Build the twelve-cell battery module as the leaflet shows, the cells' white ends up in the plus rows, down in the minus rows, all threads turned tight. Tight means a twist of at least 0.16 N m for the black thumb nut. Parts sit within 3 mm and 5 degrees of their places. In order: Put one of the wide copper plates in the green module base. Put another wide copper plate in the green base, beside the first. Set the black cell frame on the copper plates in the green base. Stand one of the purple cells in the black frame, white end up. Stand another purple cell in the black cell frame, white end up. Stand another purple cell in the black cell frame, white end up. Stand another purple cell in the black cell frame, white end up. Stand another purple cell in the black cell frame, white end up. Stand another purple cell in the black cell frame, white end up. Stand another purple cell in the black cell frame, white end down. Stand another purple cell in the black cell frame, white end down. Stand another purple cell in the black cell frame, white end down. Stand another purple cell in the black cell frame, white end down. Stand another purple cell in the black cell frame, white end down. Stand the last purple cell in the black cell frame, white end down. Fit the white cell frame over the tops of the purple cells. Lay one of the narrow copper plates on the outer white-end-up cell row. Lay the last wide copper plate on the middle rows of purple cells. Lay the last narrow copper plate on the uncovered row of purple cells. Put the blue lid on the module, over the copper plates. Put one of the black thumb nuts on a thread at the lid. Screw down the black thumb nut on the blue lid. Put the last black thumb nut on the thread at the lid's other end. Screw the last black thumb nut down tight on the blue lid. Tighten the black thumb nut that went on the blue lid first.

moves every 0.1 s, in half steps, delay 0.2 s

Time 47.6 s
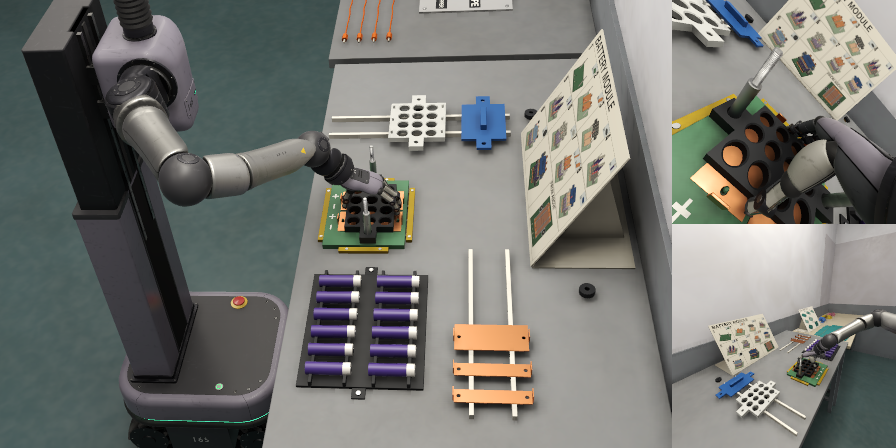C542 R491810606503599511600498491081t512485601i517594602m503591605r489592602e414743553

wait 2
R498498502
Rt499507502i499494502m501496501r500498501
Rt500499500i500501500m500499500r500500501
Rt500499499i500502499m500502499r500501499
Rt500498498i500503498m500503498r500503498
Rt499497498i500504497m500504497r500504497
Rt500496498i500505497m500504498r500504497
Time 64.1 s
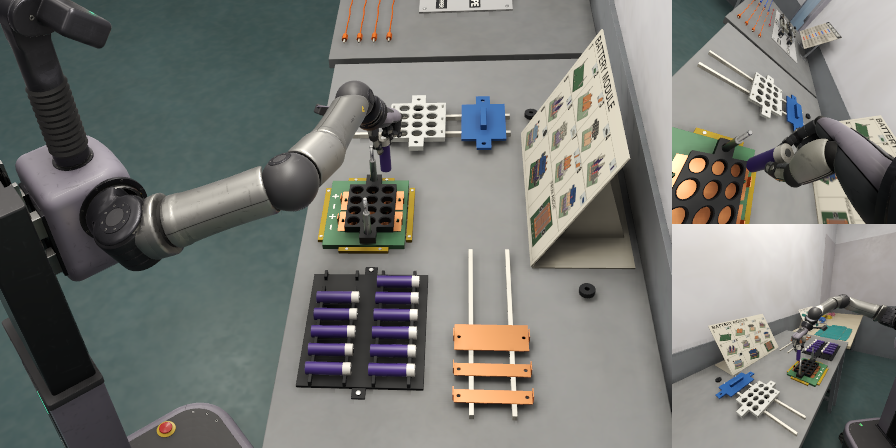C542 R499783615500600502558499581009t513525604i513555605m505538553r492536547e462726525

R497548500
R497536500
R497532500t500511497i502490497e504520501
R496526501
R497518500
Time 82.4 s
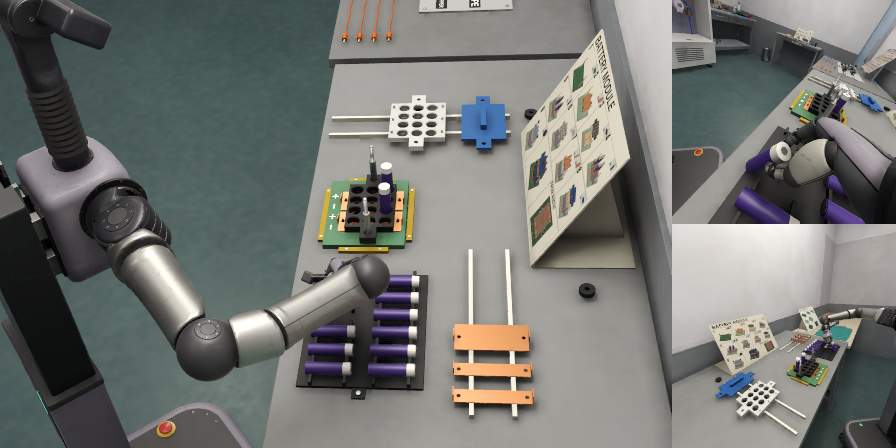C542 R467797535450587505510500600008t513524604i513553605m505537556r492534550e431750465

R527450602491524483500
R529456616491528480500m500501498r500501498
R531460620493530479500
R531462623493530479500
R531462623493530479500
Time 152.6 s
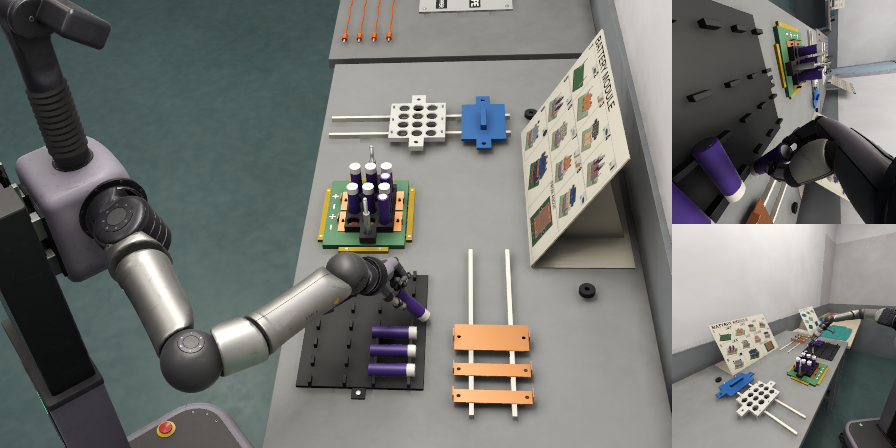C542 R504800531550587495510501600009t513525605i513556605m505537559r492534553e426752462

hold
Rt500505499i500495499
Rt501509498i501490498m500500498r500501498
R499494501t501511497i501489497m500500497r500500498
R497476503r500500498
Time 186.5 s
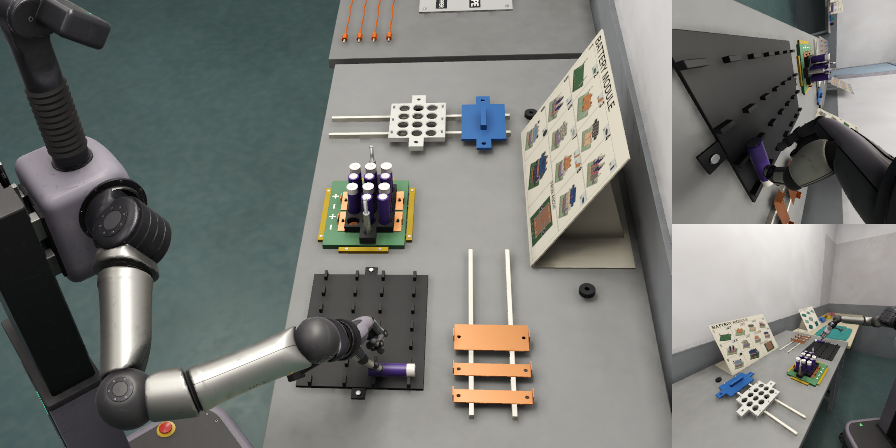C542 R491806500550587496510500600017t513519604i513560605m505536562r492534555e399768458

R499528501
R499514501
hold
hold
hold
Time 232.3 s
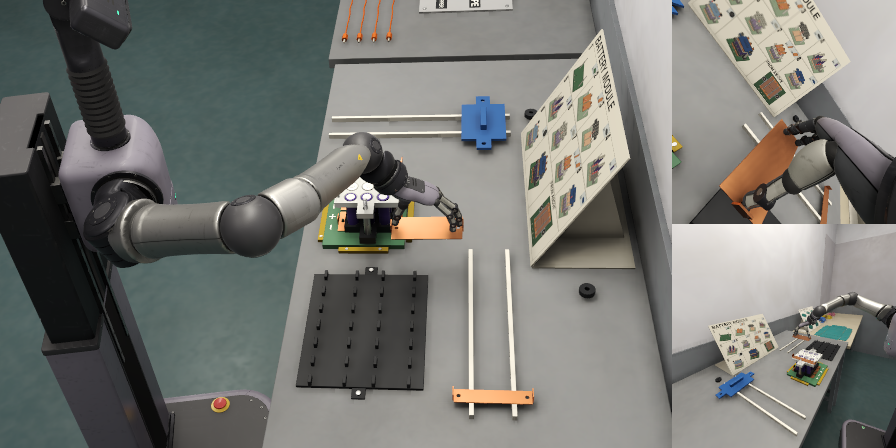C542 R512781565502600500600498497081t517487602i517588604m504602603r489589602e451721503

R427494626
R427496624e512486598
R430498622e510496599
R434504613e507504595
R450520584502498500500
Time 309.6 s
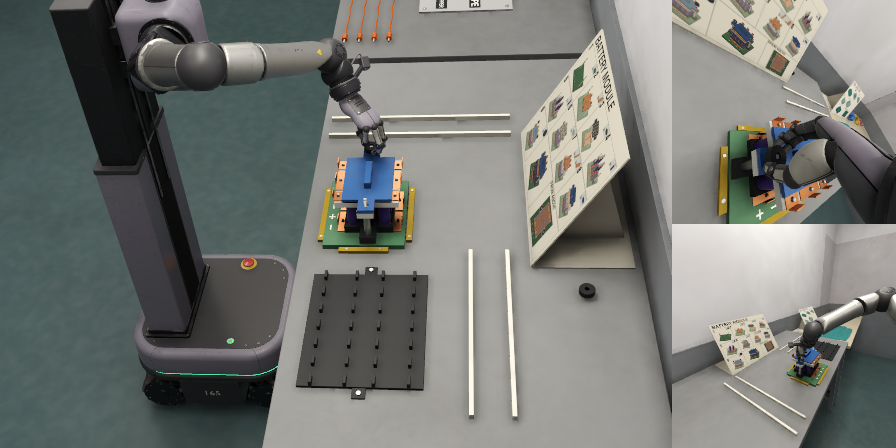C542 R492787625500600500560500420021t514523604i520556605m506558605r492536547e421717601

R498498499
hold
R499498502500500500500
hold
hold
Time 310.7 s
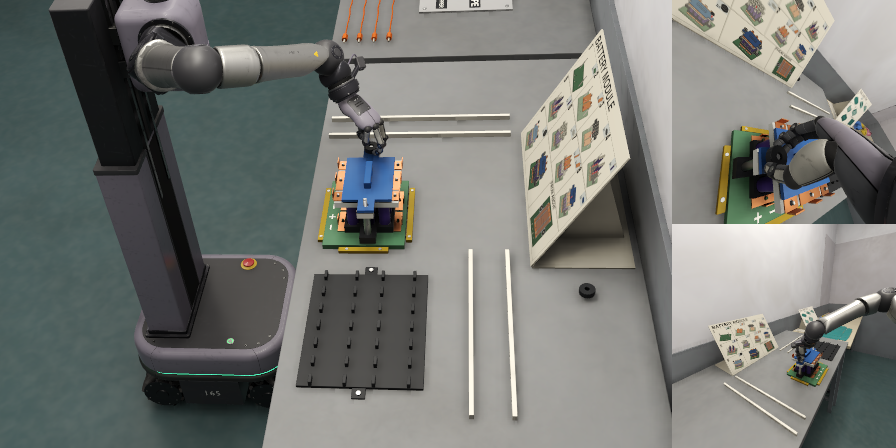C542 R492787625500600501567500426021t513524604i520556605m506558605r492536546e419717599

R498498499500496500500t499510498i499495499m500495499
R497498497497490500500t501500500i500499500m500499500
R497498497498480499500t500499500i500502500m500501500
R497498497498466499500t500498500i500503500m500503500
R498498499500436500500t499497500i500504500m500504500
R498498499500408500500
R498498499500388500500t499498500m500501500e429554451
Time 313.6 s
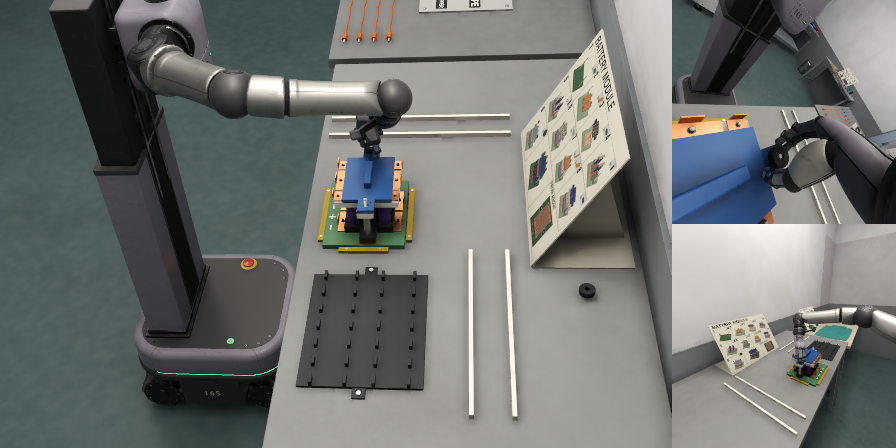C542 R492787623500600501458499591033t513517604i520562605m505563605r492534555e432734602

R499496507496522499500t499504500i500501500m500501500
R499498504498546499500t499504500m501500500
R499498502500582500500t500499500i500499500
R496498502500614500500t501506498i499494499m500496499r500500499
R496498502500632497500t501511497i499492499m499494499r500500497e395498439
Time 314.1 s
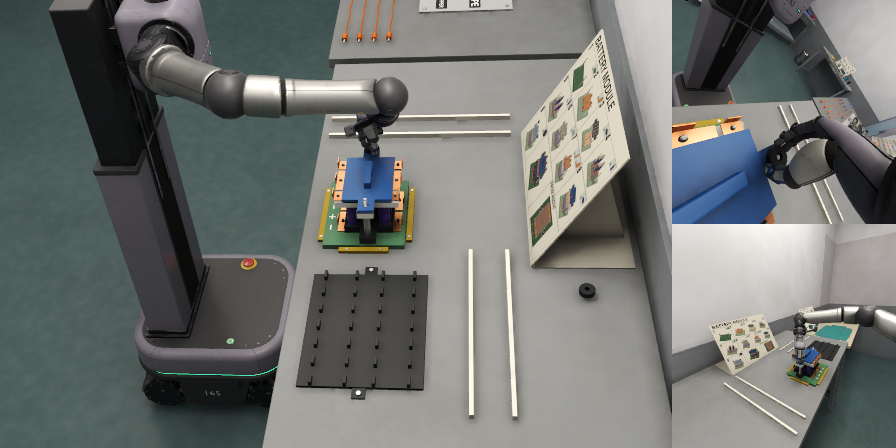C542 R492786624500600499474501597026t512523605i520560606m506563605r492534556e427732598

R497498503500636497500t501512497i499491498
R500498503501634496500t501513496i499490497m500494498
R503498503501628496500t502515495i498488497m500492498r500500498e428472481
R503498503501618496500t502517494m500491497r500500498
R503496500501606496500r500500498e474436513
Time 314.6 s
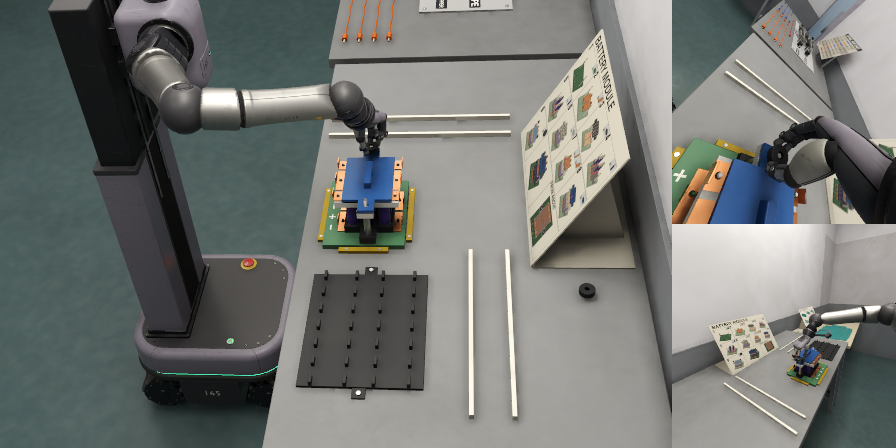C542 R491787624499600498564502577022t513525604i521558605m505561605r492534553e406730589

R503498500500600497500r500500498
R503498497500596497500i498489497m500493498r500500498
R503498497498596499500
R501498496498606499500t501517494r500501498e540446543
R502498494498620499500
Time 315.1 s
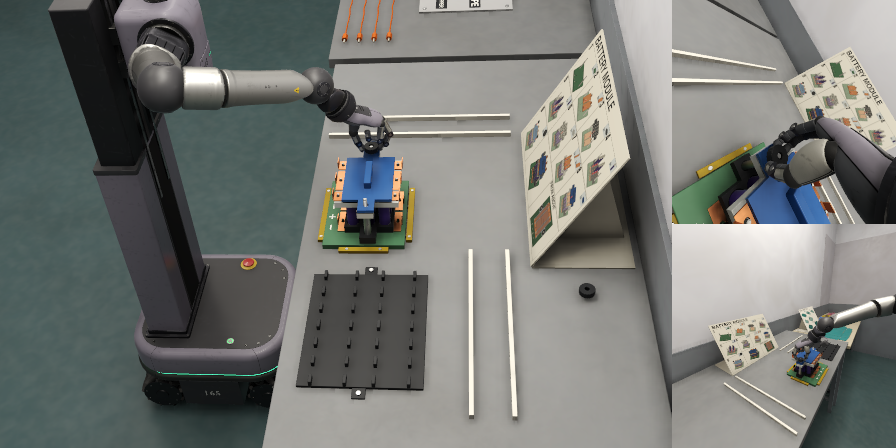C542 R491787625500600499600500510021t513525604i521558606m505560605r492534550e405716594

R502498494497632497500
R502498494497638497500
R501498493496640499500t500517494r500501499e595474586
R499498494496640499500
R497498495497622500500
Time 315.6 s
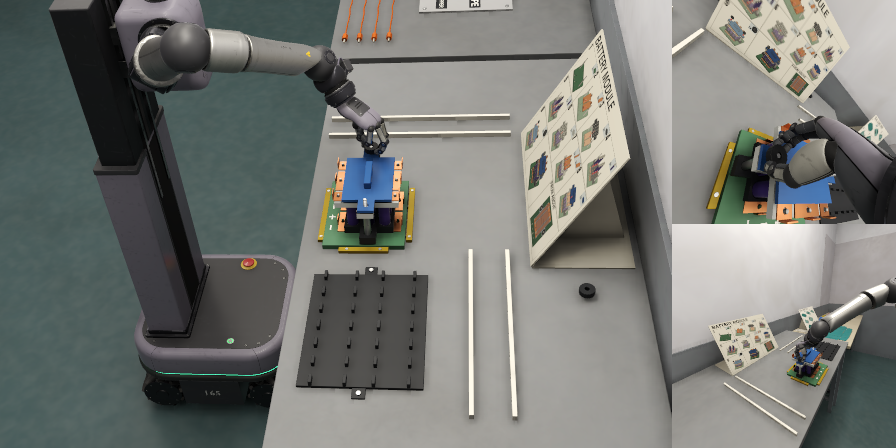C542 R492787625500600500569500428021t514524604i521557606m506559605r492535548e421706608

R495498496497594500500t499519493m500495498e557510551
R494498495497558500500
hold
hold
hold
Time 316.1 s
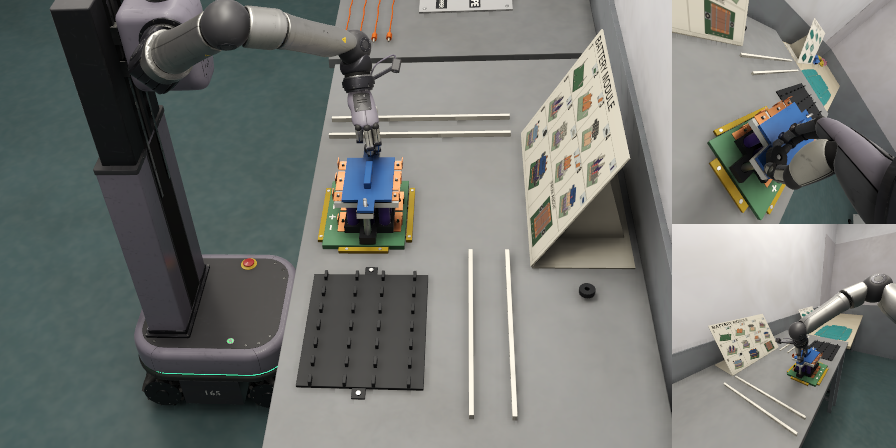C542 R493787625500600499504499400021t513523604i521556605m506558604r492536547e432707618

R496498499500500500500
hold
hold
hold
hold
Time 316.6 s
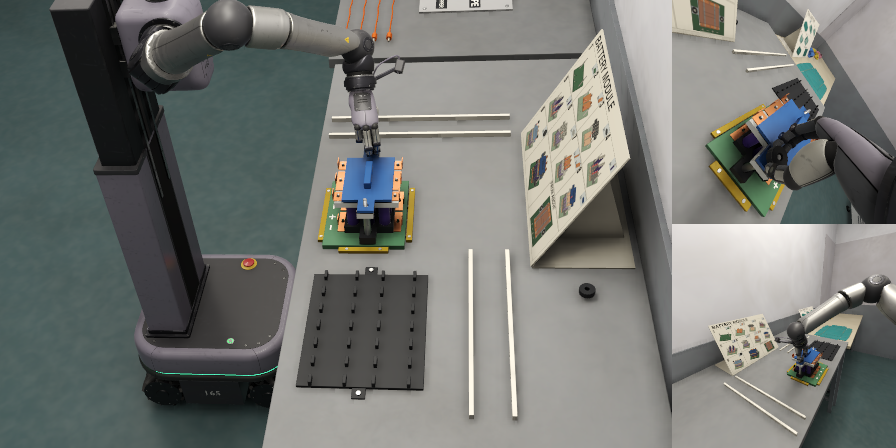C542 R493787625501600499502499400021t512524604i521556605m506559604r492536547e432707618

R497498500500500500500
hold
hold
hold
R499498502500500500500
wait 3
R494498498497498503500t502514496i498493498m500495498
R491496495496492505500t501505499i499498499m500498499
R491496495496482505500t500499500i500501500m500501500
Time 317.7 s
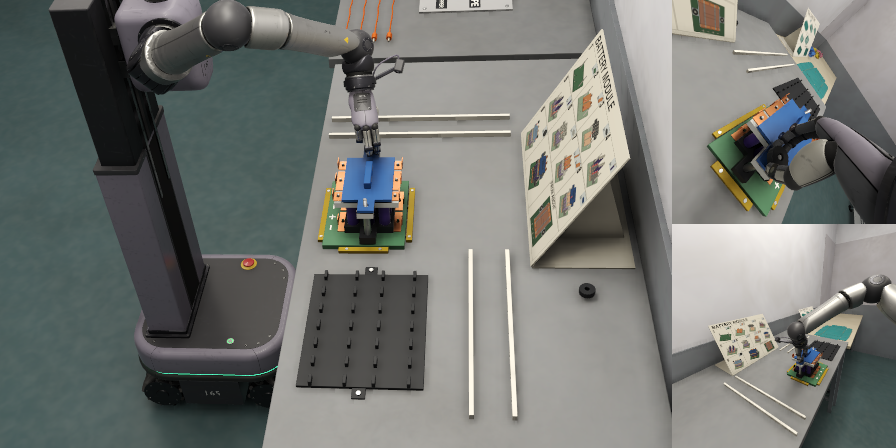C542 R493787625502600500502500400021t512524604i520556605m506559605r492536547e432707618

R491496495497466503500t499499500i500502500m500503500
R493498497500432503500t499498499i500503500m500504500
R494498498500398503500i500503500e436496439
R497498500500372503500t499500499m500499500
R499498502499364502500
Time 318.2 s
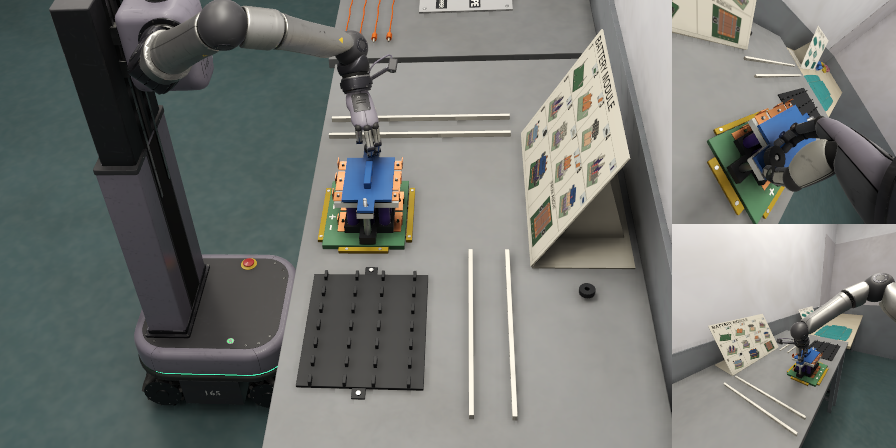C542 R492787624500600499528499404029t513519604i520559605m506562604r492536547e426705613

R497498503500362500500t499501500e406538412
R499498504500364500500
R499498504500374500500t500499500i500502500r500499501
R500498503500388500500t500498501m500501501r500499504
R500498503500400500500r500499504
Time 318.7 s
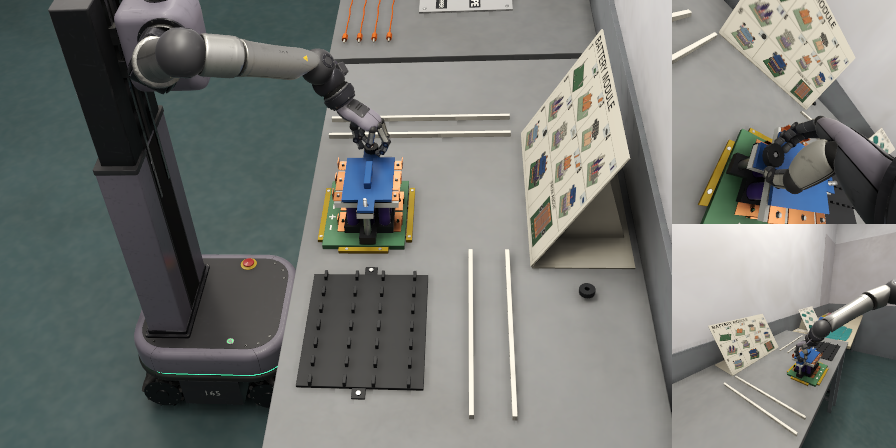C542 R492787624499600498596500471029t512519603i520561605m506561604r492536547e408712597

R500498503500408500500t501499501r500499504
R502498501501410498500r500499504
R500498500500408500500
R500498500500400500500t500499500r500500503
R499498502500390500500
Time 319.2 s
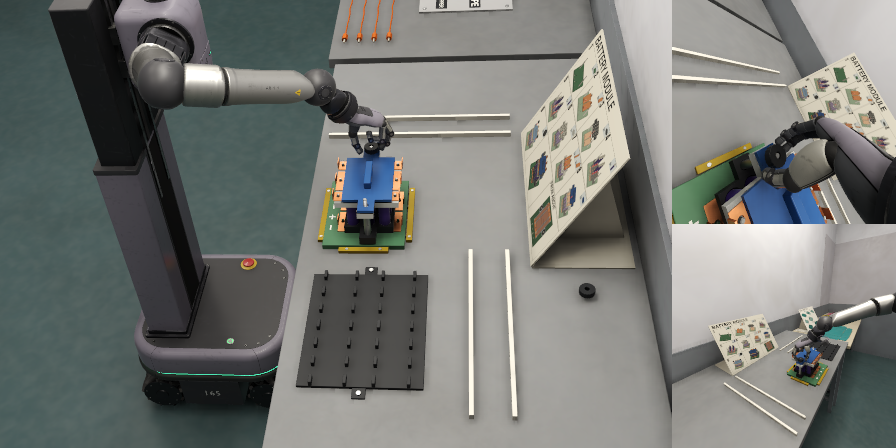C542 R492787624500600499591501542032t512517605i520562605m506562605r492534553e404723590

R499498504502378501500
R499498504502370501500
R499498504502364501500
R499498504503364500500
R499498504503382500500
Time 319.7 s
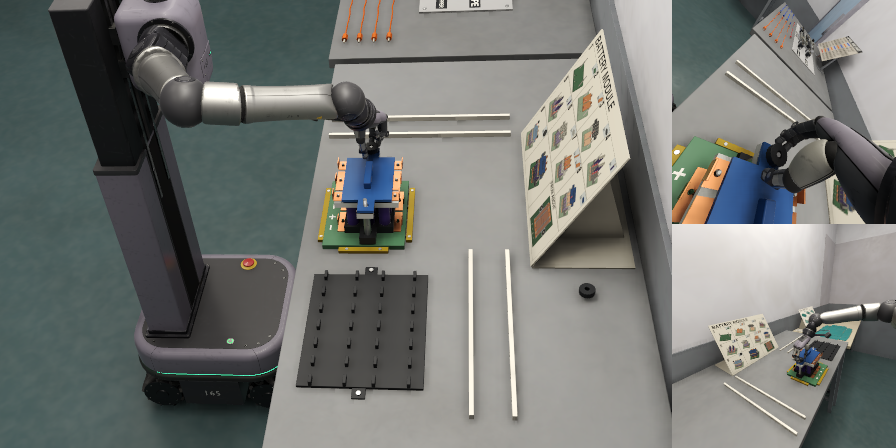C542 R492787624500600498528502596033t512516605i520562605m506562605r492534555e418729594

R499498504502412501500
R497498503499446502500
hold
hold
hold
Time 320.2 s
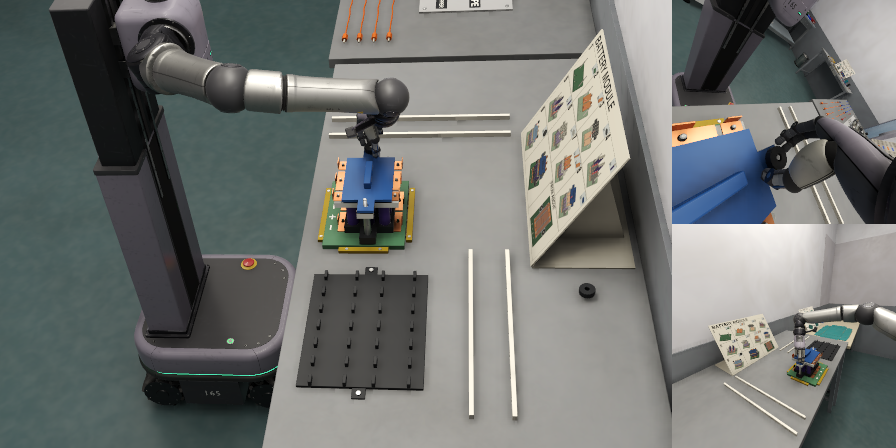C542 R492787624500600500459500591033t512516605i520562605m506562605r492534555e432730604

hold
hold
Re498516493
Re496528489
Re496538486
Re494536488
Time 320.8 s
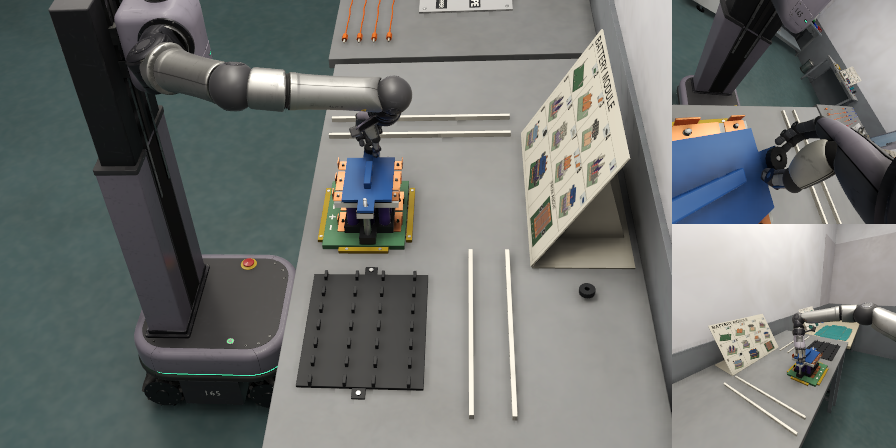C542 R492786624500600499458501591033t512516605i520562605m506562605r492534555e432732603

Re498536490
Re496536492
Re498542493
hold
hold
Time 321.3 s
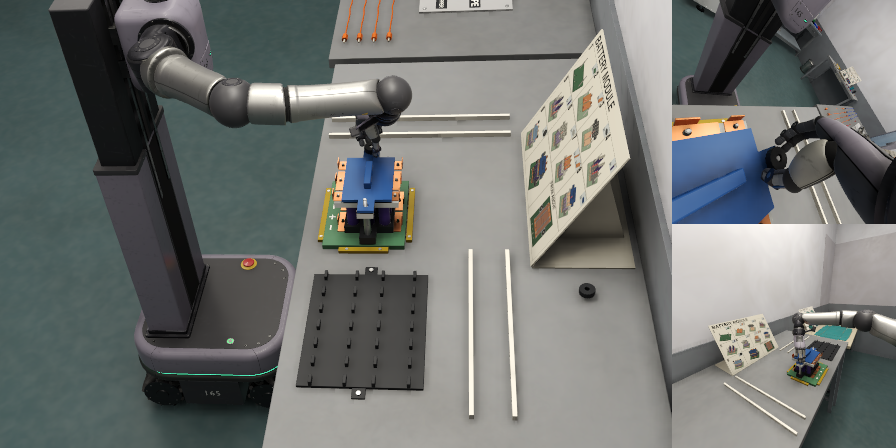C542 R492787624500600499458500591033t512516604i520562605m506562605r492534555e431740601

hold
hold
Rt500505500i499495500m500496500
R502500501501504498500m500495500
R502500501501510498500t500505500i500495500m500495500
R502500501501520498500t500505500i500495500m500499500
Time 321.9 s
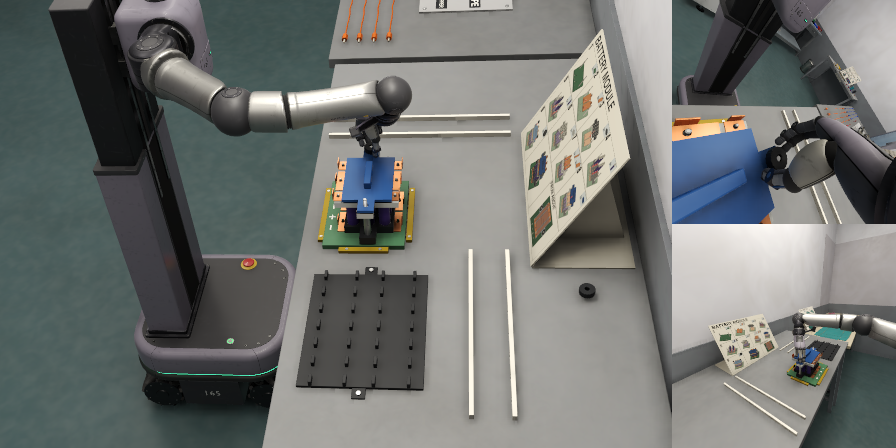C542 R492787624500600499458501591029t512518605i520560605m506560605r492534555e431742601

R500498500500536500500i500499500
R500500500500570500500t501506498i499497499m499495498r500500499e447510460
R500500500500604500500t502513496i499493498m499490497r500500497
R499500502501626498500t502519494i498489497m499487496
R500498500501636498500t502519494m500488496
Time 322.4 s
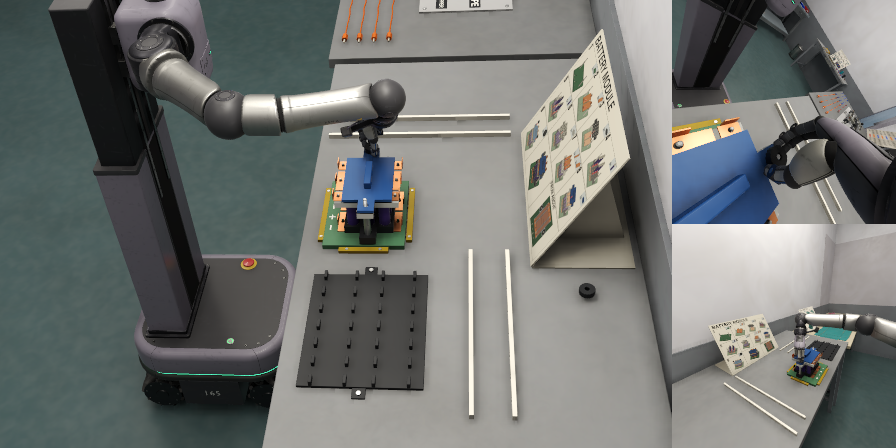C542 R492787624500600499485501599023t512523604i520557605m505559606r492534555e423743595

R500498500501636498500i498489497r500500498
R500498500501634498500r500500498
R500498500501628498500t501518494r500500498
R500498500501624498500r500500498e459502487
R500498500501624498500
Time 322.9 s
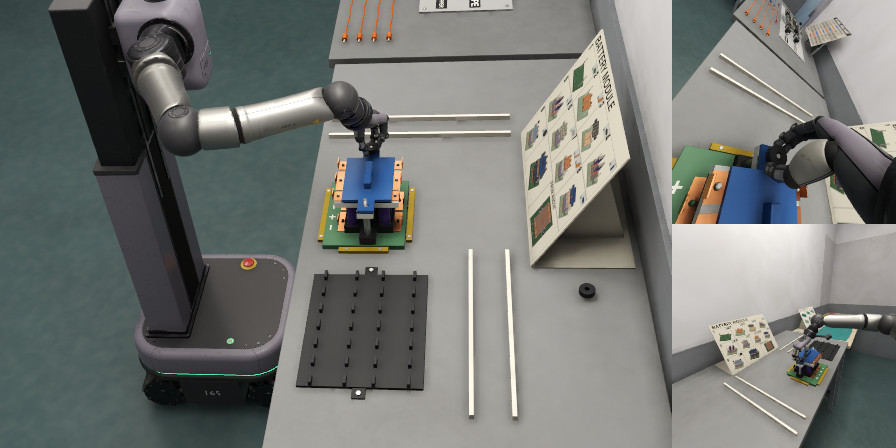C542 R492787624499600499574501568021t513524604i520557605m506558605r492534551e405742586

R501498498498628499500r500500498
R501498498498632499500
R501498498498636499500
R501498498498638499500r500501499e582480532
R500498497498638499500
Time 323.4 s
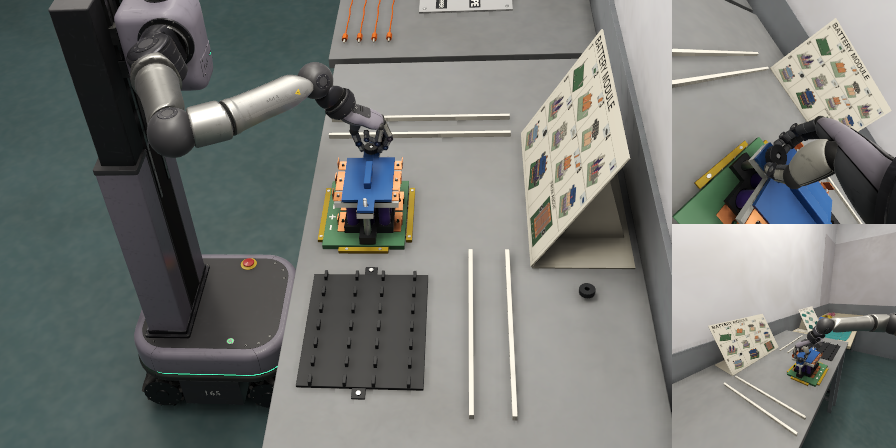C542 R492787625499600500598501481021t513523604i520557605m506558605r492534549e408740587

R500498497498638499500e601486556
R500500497497640500500e601476566
R498498499497624500500t500520493m499491496r500501499e587464567
R497498497497596500500e562456557
R496498499497560500500
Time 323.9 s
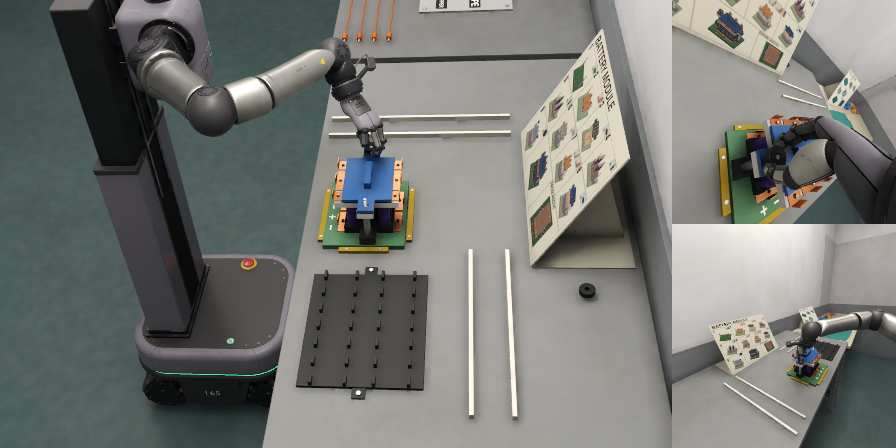C542 R492787625500600501535501406021t512522604i520555605m506556605r492535548e428735599

R494498498499532502500t506521494i499493498
hold
hold
R496498499
hold
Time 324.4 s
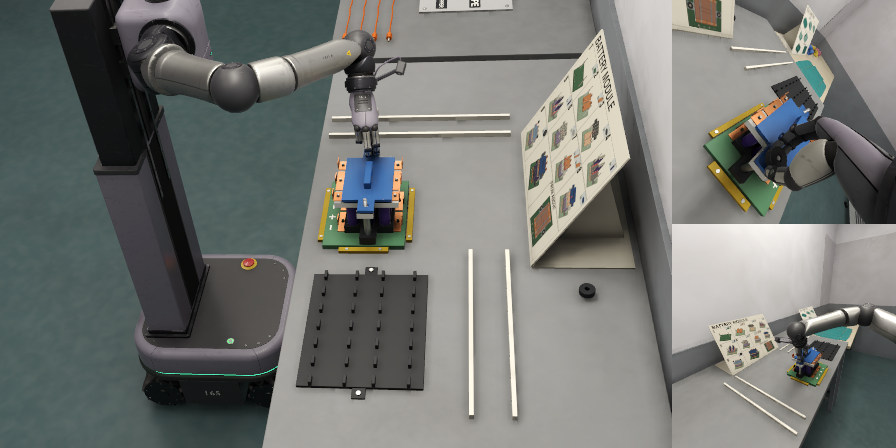C542 R493787625500600500499500400021t511521604i520554605m505556605r492536547e433731604

R497498500500500500500
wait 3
Rt502513497i499495499m500495499
Rt500502500i500499500m500499500
R496498499t500499500i500501500m500501500e497492500
Rt500498500i500503500m500503500
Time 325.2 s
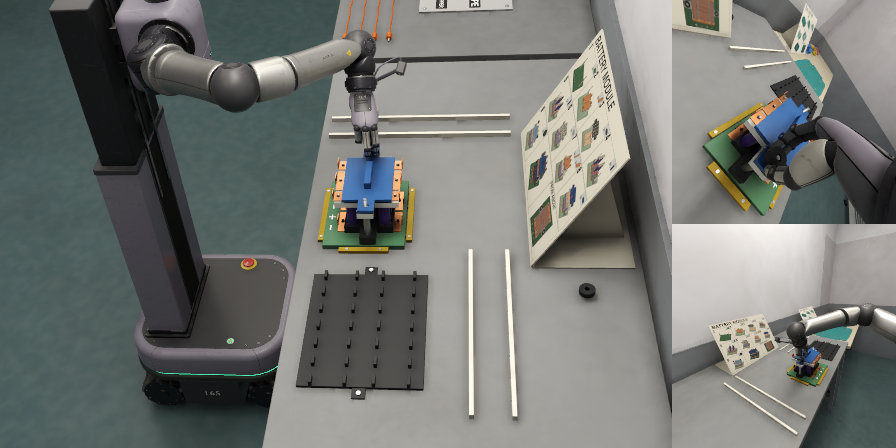C542 R492787624500600499499499400022t512520605i520555605m505556605r492536547e433731604

R497498500502498501500t500498500i500504500m500504500
Rt500495499i500507500m500507500r500499501
Rt500495499i500507500r500499504
Rr500499504
Rt501499500m500502500r500499505
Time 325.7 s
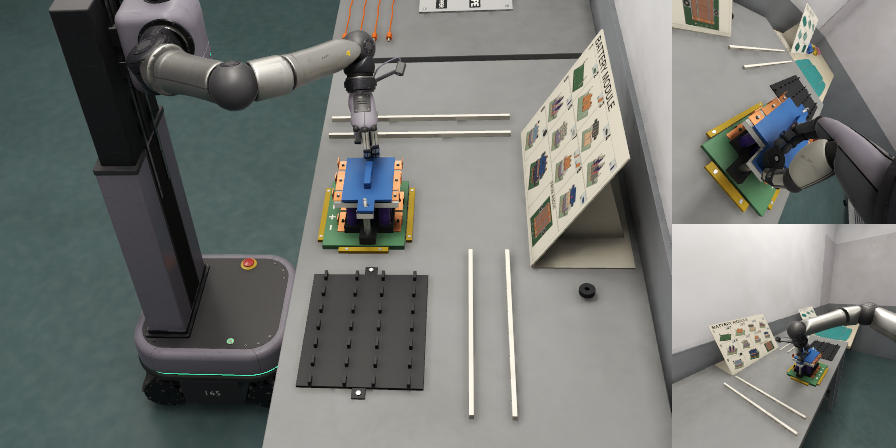C542 R492787624499600500499500400035t512514604i520562605m505563605r492535548e432730604

Rr500499505
hold
hold
R497494503t500501500e499484504
R497480503r500500501e497470507
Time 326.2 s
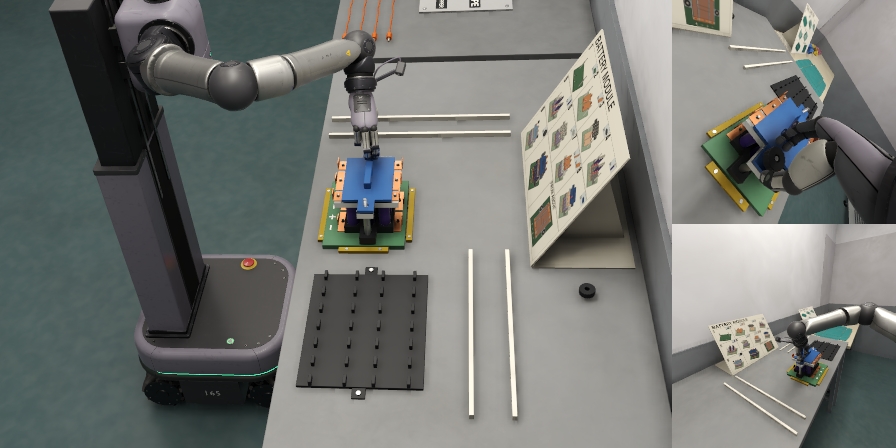C542 R492787624499600500500500400039t513513604i520564605m505565605r492534555e432730604

R497464503e494458511
R499450502e491454511
R499450502e491458511
R499466502
R499484502
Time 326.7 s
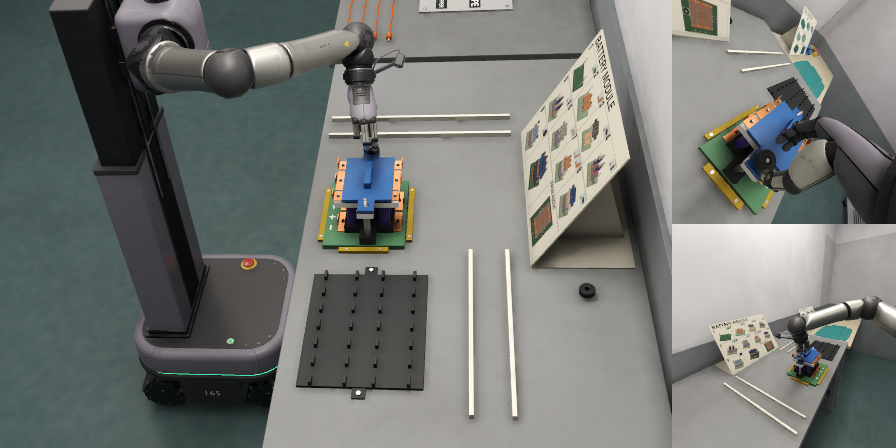C542 R492780624500600500500500400038t513514604i520564605m505565605r492534556e431722606

hold
hold
hold
R494498501500492500500
R490498497500484500500e480488489
R482496491500472500500e465484480
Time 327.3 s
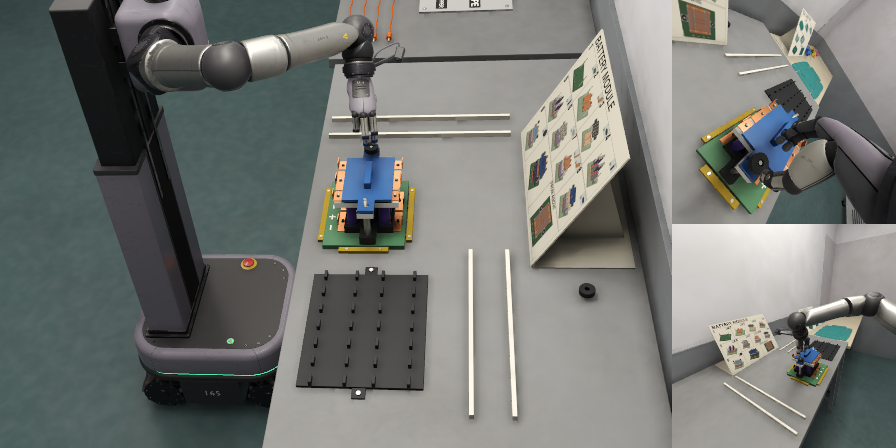C542 R492778624499600500500500400038t513514604i520564605m505565605r492534556e430721606

R474496487500464500500e454486471
R470496486500456500500e447498460
R468496485500454500500e441508455
R470496483500452500500e440518454
R470498483500452500500
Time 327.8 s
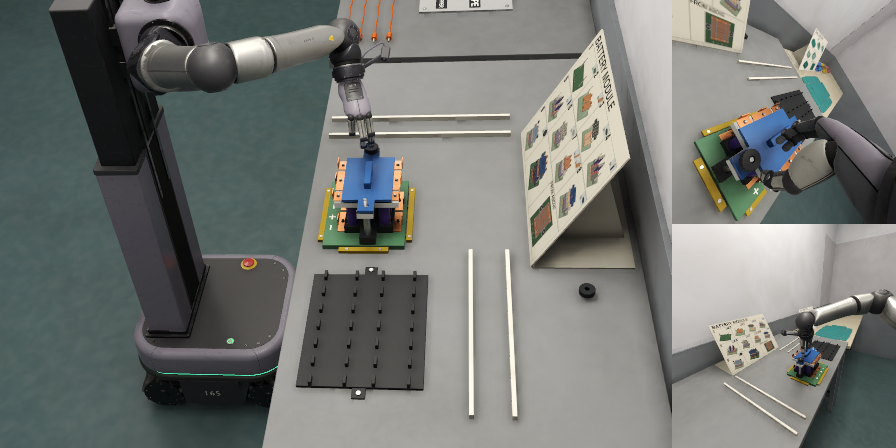C542 R488778621499600500523500403038t513514604i520564605m505565605r492534556e421719600

R471498485500452500500
R471498485498452499500
R471496485498452499500
R471496485500452500500
R470498483500454500500
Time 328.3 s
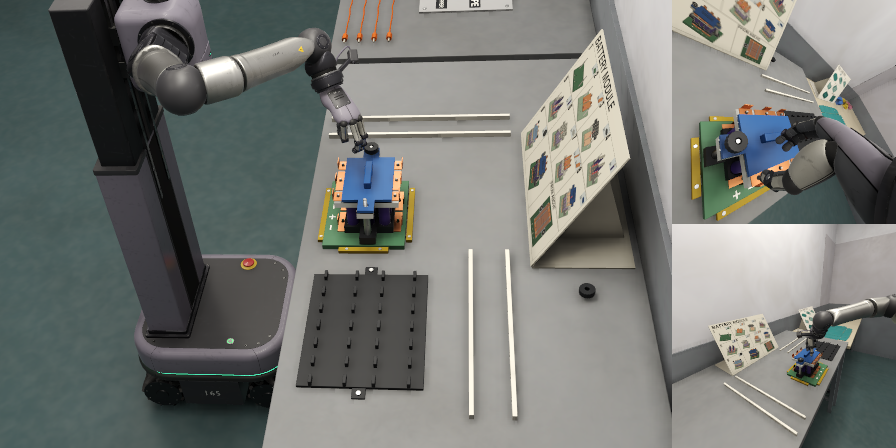C542 R482778617500600500556500417038t513514604i520564605m505565605r492534556e407725590

R470498483500454500500
R470498483500454500500
R471496485500452500500
R471498485500452500500
R473498483500454500500
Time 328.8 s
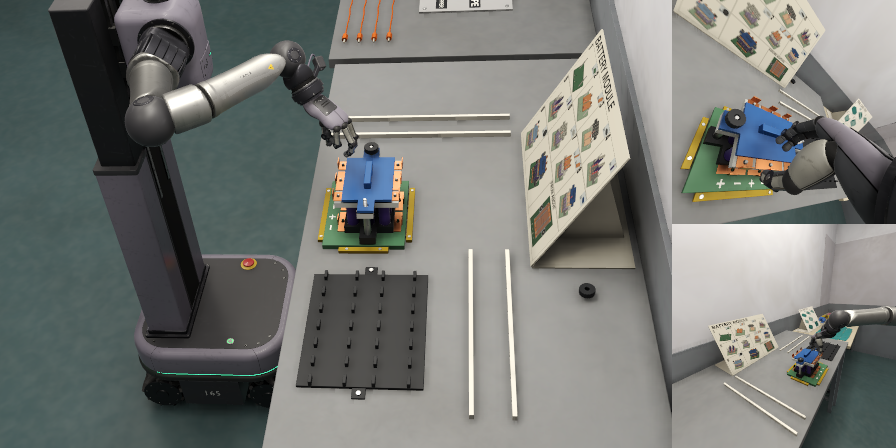C542 R475777614500600500581500442038t513514604i520564605m505565605r492534556e391738584

R476498486500458500500
R479498488499464502500
R487498494499476502500
hold
R499498502500496500500
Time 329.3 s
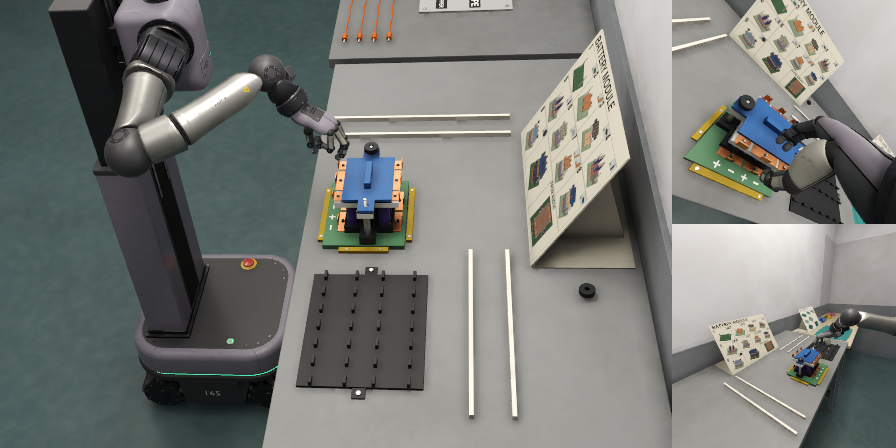C542 R470777610500600500595500470038t513514604i520564605m505565605r492534556e381751584

hold
hold
hold
B504496500
B511490500
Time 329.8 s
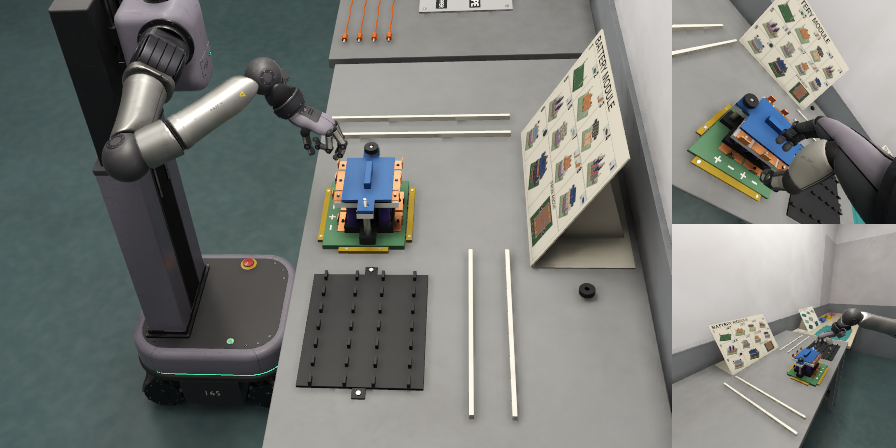C542 R469777610500600500596500473038t513514604i520564605m505565605r492534556e381752584

B520482500
R507504495 B528475501
B535468501
B541462501
B546458501
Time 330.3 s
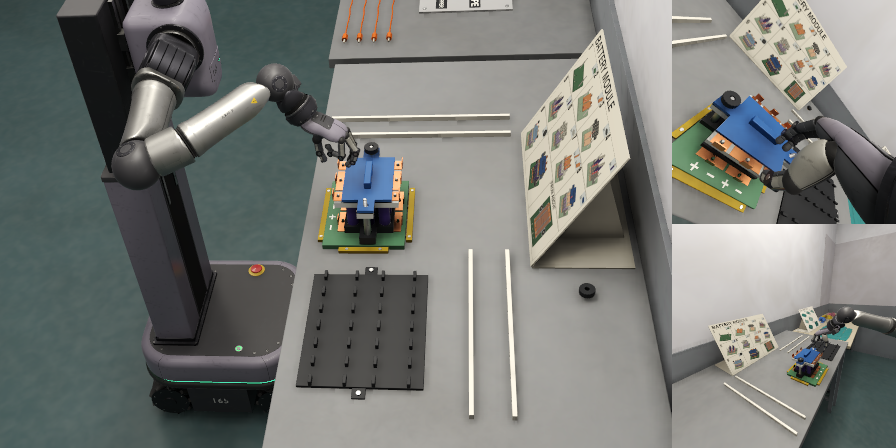C542 R479777599500600500596500474038t513514604i520564605m505565605r492534556e391752573

B550455501
B552453501
B553452501
B552453501
B550455500
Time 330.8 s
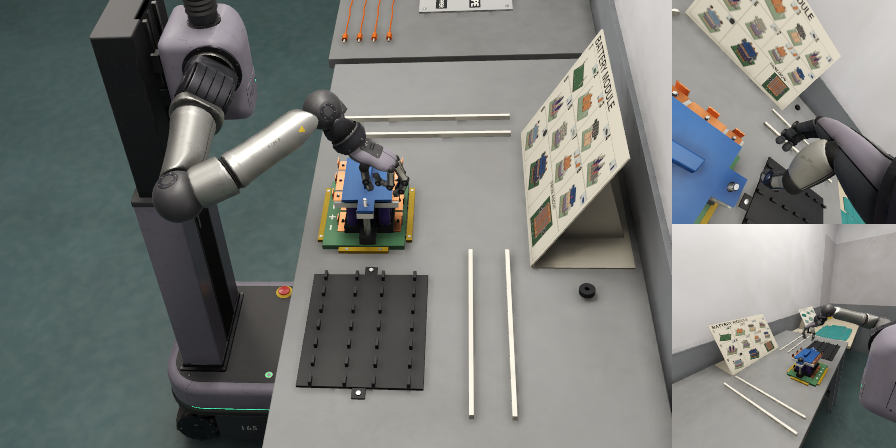C542 R503777574500600500597500474038t513514604i520564605m505565605r492534556e414752548

B546458500
B541462501
B535467501
B529473501
B521481500
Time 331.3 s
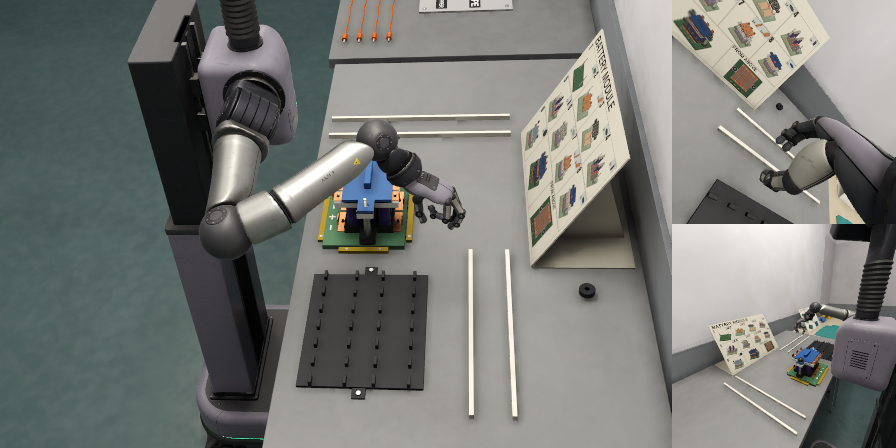C542 R524777551500600500597500474038t513514604i520564605m505565605r492534556e435751525

B513489500
hold
hold
hold
hold
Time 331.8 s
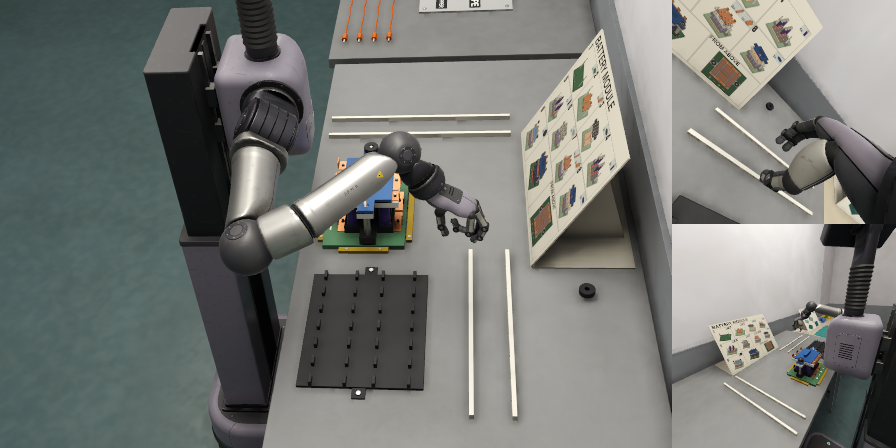C542 R529777546500600500597500474038t513514604i520564605m505565605r492534556e441751519

hold
hold
hold
R509508502500492500500t500498500i499502500m500502500
R520520498500482500500
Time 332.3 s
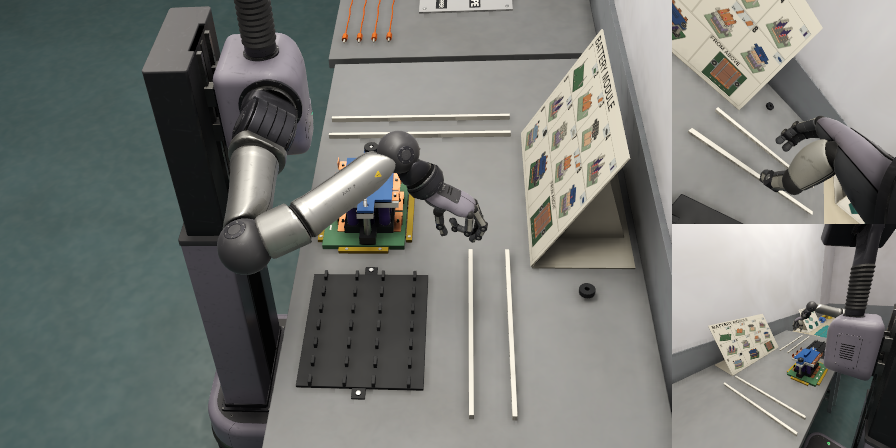C542 R529777545500600500597500474038t513514604i520564605m505565605r492534556e441752519

R535536495500470500500i500502500
R546546494500462500500
R552554493500456500500
R556558494500452500500
R560560492501452498500
